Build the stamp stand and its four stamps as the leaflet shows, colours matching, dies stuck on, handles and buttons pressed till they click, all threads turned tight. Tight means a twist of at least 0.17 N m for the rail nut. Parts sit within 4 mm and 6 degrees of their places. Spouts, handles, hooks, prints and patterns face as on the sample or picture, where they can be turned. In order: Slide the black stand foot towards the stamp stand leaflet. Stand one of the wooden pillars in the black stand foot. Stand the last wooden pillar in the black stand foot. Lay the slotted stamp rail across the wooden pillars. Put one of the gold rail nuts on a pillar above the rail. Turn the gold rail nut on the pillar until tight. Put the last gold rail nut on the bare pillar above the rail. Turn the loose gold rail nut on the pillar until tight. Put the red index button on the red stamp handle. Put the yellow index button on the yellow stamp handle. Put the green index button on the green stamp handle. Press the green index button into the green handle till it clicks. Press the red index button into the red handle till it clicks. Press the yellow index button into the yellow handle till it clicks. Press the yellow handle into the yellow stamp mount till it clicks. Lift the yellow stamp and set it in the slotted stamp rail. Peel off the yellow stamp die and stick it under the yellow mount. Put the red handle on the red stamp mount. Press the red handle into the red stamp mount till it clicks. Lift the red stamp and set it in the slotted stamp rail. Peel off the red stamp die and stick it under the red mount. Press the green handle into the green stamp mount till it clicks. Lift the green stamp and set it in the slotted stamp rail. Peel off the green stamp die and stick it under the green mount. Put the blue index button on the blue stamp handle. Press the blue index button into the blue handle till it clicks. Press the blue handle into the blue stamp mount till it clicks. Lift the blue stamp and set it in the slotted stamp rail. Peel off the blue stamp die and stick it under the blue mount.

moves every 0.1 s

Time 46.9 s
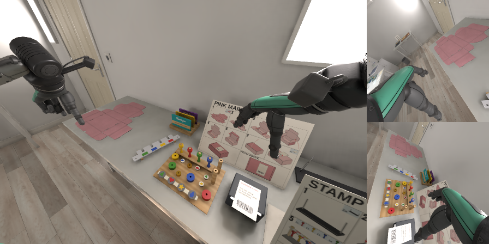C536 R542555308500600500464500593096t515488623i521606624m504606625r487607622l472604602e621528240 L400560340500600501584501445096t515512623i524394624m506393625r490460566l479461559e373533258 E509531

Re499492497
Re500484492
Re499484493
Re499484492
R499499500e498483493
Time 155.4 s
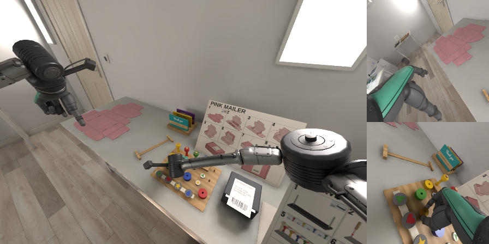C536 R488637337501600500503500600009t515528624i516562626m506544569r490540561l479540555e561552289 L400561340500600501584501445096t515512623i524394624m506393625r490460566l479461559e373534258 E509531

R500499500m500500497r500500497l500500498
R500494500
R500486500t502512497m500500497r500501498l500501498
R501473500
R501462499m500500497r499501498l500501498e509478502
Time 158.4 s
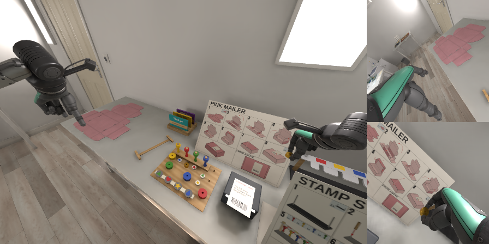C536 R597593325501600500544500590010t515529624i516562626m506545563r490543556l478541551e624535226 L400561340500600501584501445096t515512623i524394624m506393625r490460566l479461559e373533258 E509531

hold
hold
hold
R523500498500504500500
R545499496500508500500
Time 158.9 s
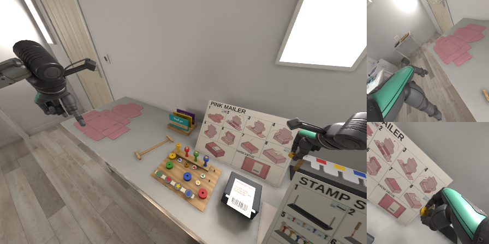C536 R603593325501600500547500588010t515529624i516562626m506545563r490543556l478541551e625535225 L400561340500600501584501445096t515512623i524394624m506393625r490460566l479461559e373533258 E509531

R557499495500510500500
R556499495500510500500
R556500495500511500500
R555499495500510500500
R555500494500509499500
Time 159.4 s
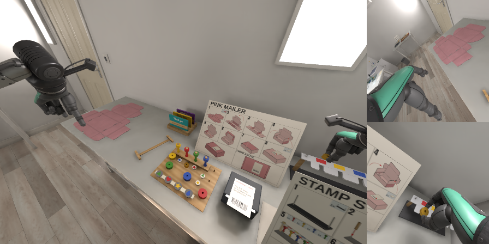C536 R632593322500600499562500578010t515529624i516562626m506545563r490543556l478541551e625537218 L400561340500600501584501445096t515512623i524394624m506393625r490460566l479461559e373533258 E509531

R554499492500507499500
R554500488500506499500
R554500486500504499500
R553500484
R552500482500501499500
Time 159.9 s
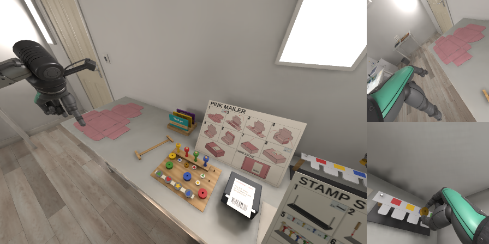C536 R660593315501600499568500573010t515529624i516562626m506545563r490543556l478541551e625538214 L400561340500600501584501445096t515512623i524394624m506393625r490460566l479461559e373533258 E509531

R551501480499501499500
R551500480
R551500481
R549502482
R538508486500500499500
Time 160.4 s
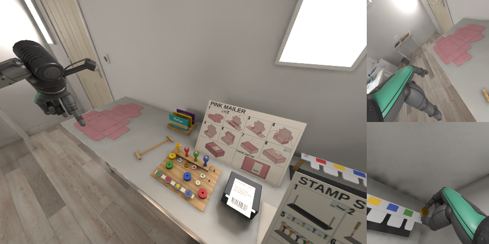C536 R686594305501600498568501573010t515529624i516562626m506545563r490543556l478541551e625538215 L400561340500600501584501445096t515512623i524394624m506393625r490460566l479461559e373533258 E509531

R524513491
R511515496
R504512498
R500507499
hold
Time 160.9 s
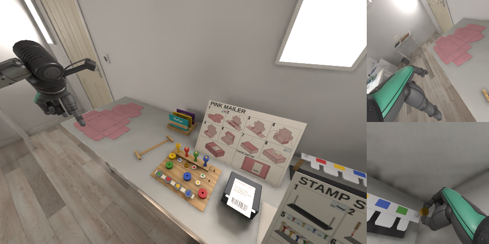C536 R690600303502600498568500573010t515529624i516562626m506545563r490543556l478541551e625539218 L400561340500600501584501445096t515512623i524394624m506393625r490460566l479461559e373533258 E509531

hold
hold
hold
R500506500
R499512499500500501500
R498514499
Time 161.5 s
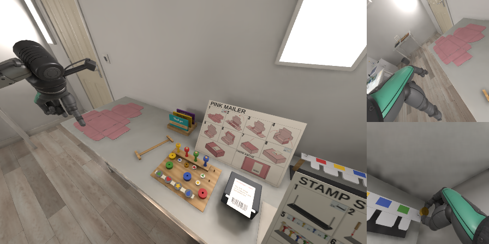C536 R690603303501600498568501573010t515529624i516562626m506545563r490543556l478541551e625539218 L400561340500600501584501445096t515512623i524394624m506393625r490460566l479461559e373533258 E509531

R498511499
R499507499
hold
hold
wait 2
R500501500501500500500t503515496i502486495
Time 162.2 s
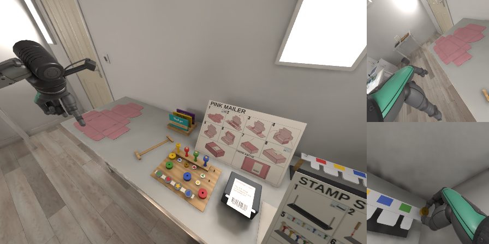C536 R690606303501600498568501573010t515529624i516562626m506545563r490543556l478541551e625539218 L400561340500600501584501445096t515512623i524394624m506393625r490460566l479461559e373533258 E509531

R499502500502500501500i502485495
R500503500502500501500t502517495i502484494
R501504500
R502504500
R502503500
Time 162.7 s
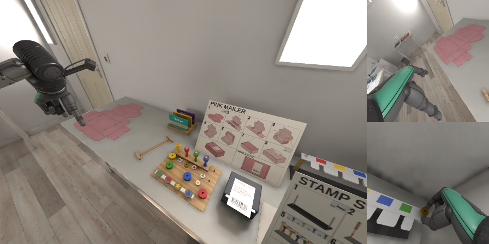C536 R690608303500600500568500573009t516529624i515561625m506545563r490543556l478541551e625540219 L400561340500600501584501445096t515512623i524394624m506393625r490460566l479461559e373533258 E509531

R501502500
hold
hold
hold
R500503499
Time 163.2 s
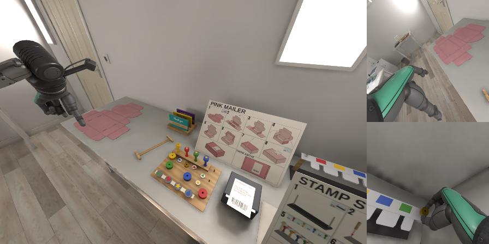C536 R691608303500600500568500573009t516529624i515561625m506545563r490543556l478541551e625540219 L400561340500600501584501445096t515512623i524394624m506393625r490460566l479461559e373533258 E509531

R500505499
hold
R500505499500500500500
hold
hold
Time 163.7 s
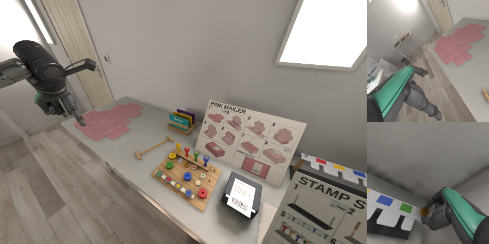C536 R691608303500600501568499573009t516529624i515562625m506545563r490543556l478541551e625540219 L400561340500600501584501445096t515512623i524394624m506393625r490460566l479461559e373533258 E509531

R501502499
R501500499
R501499500
R500498500
hold
